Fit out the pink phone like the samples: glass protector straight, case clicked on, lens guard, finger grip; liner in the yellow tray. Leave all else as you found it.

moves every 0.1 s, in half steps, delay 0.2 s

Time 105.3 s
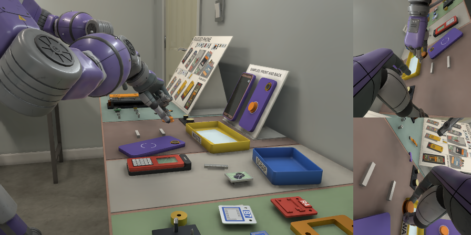C514 R489550451557582495510498599011t515529624i515565625m507545563r490543556e446509357 L466535500531595496437524574057t515502625i515404625m506456574r490460566e374487559

R466506434
R478520455t501509498i502491498
R487534475t500506499i501495499
R494536490t500505499i501496499m500500502r500499501
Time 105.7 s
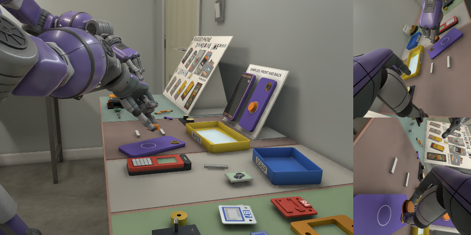C514 R482551438557582495510499599011t515529624i515565625m507545563r490543556e438504343 L466535500531595496437524574057t515502625i515404625m506456574r490460566e374487559

R497528497r500499502
R501516502m500499503
Rr500499502
hold
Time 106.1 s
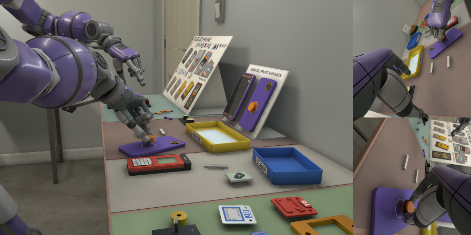C514 R481558436557582495511499599011t515529625i516566625m507545565r490542558e436505343 L466535500531595496437524574057t515502625i515404625m506456574r490460566e374487559

hold
R499504498501500502500
R499506498503500500500
R500508497
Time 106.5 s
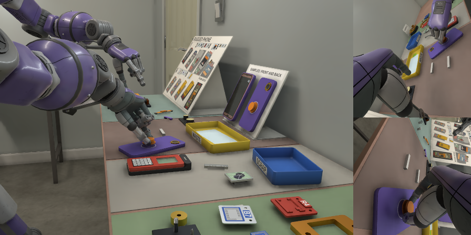C514 R481558436557582495510498599011t515529625i516566625m507544566r490541559e436505343 L466535500531595496437524574057t515502625i515404625m506456574r490460566e374487559

R499508498t500504499i500496499
Rt500501500i500499500
R500502500t500499500i500501500
Rt501498500i500501500
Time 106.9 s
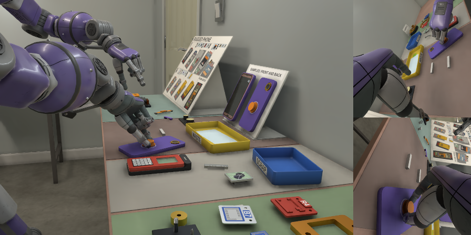C514 R481559436557582496511497599011t514529625i515567625m507544566r490541559e435505343 L466535500531595496437524574057t515502625i515404625m506456574r490460566e374487559

Rt501497500i500502500
Rt501496500i500502500
Rt501494500i500504500
Ri500502500
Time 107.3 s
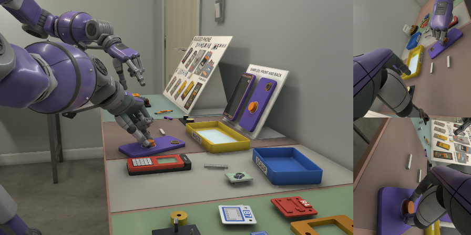C514 R481559436557582496511498599014t514527624i515569625m507544566r490541559e435505343 L466535500531595496437524574057t515502625i515404625m506456574r490460566e374487559

Rt502495501
Rt502496501i500499500
hold
R500494500
R500486500t503497500
R500480500t501498500m500500501r500500501
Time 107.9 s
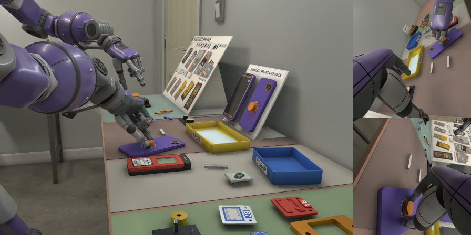C514 R481559436557582496511498599019t514523625i515570625m507544566r490541559e435505343 L466535500531595496437524574057t515502625i515404625m506456574r490460566e374487559

R500484500t500500499i500501500m500500504r500499504
R500490500t499501500m500500506r500499505
Rt499502500m499500506r500499505
hold
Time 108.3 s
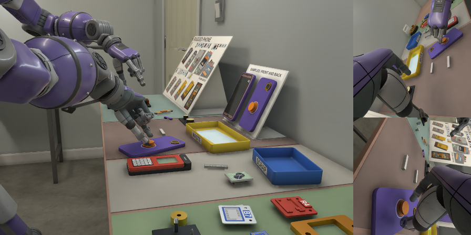C514 R481556436557582496511498599021t516521624i515571625m507544569r490541561e436504342 L466535500531595496437524574057t515502625i515404625m506456574r490460566e374487559

Rr500500502
R500502497m500500501
R498500486
R497500474
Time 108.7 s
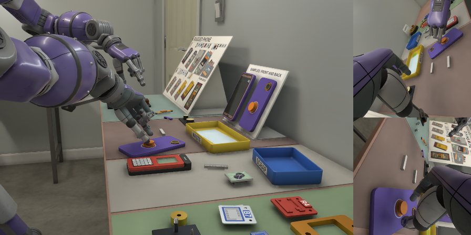C514 R481556436557582496511498599020t515522625i515572625m506543573r490540566e436504342 L466535500531595496437524574057t515502625i515404625m506456574r490460566e374487559

R497504474m500500501
R499506480
R501506489
R500504497
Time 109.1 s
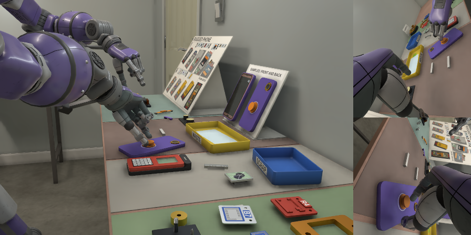C514 R480556431557582496511498599020t515522625i515572625m506543574r490540566e434501338 L466535500531595496437524574057t515502625i515404625m506456574r490460566e374487559

R499504498
R497502497
R499504496
R499506498
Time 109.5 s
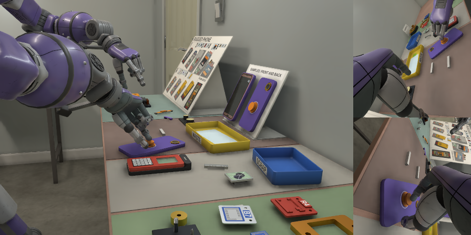C514 R480557430557582496511497599020t515522625i515572625m506543574r490540566e434501338 L466535500531595496437524574057t515502625i515404625m506456574r490460566e374487559

R500510500i500499500
R502512499
hold
hold
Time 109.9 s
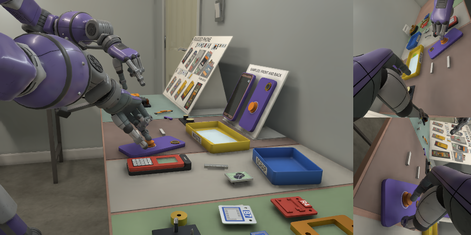C514 R480557431558582497510496599020t515522625i514571625m506543574r490540566e433501338 L466535500531595496437524574057t515502625i515404625m506456574r490460566e374487559

R500506497
R500502497
R502498499
R502492499t500497500i501502501
R500478497t500492500i501509500
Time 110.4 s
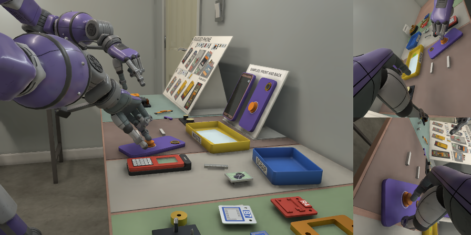C514 R480557430557582496510497599020t515522625i515572625m506543574r490540566e433501338 L466535500531595496437524574057t515502625i515404625m506456574r490460566e374487559

R501462492t500487500i500514500
R504454471t500483500i500516500
R506450451t500483500i499516500
R507454440
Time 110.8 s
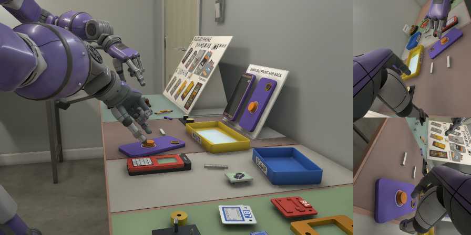C514 R481550428557582496511498599039t515510625i515586626m506543574r490540566e434496335 L466535500531595496437524574057t515502625i515404625m506456574r490460566e374487559

R507458440
R506466448
R505472456t500499500
R503480466
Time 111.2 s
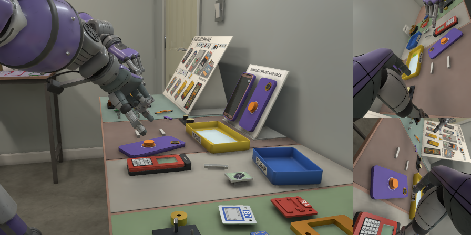C514 R482541415557582496510497599056t515498625i515596626m506543574r490540566e431480325 L466535500531595496437524574057t515502625i515404625m506456574r490460566e374487559

R502484477
R501492489
hold
hold
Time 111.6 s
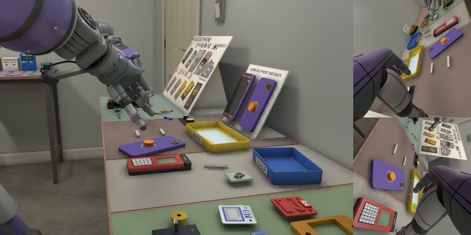C514 R482538410557582496510497599057t515497625i515596626m506543574r490540566e429472323 L466535500531595496437524574057t515502625i515404625m506456574r490460566e374487559

hold
hold
hold
hold
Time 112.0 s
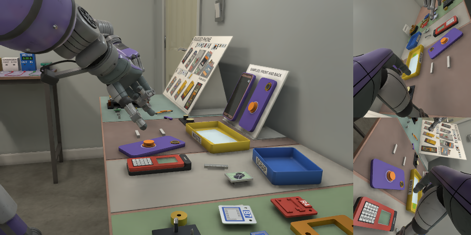C514 R482538410557582496511497599057t515497625i515596626m506543574r490540566e429472323 L466535500531595496437524574057t515502625i515404625m506456574r490460566e374487559

hold
hold
hold
hold
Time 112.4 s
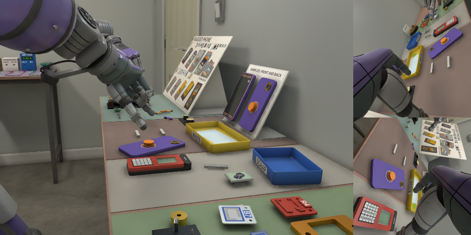C514 R482538410557582496511498599057t515497625i515596626m506543574r490540566e429472323 L466535500531595496437524574057t515502625i515404625m506456574r490460566e374487559

done
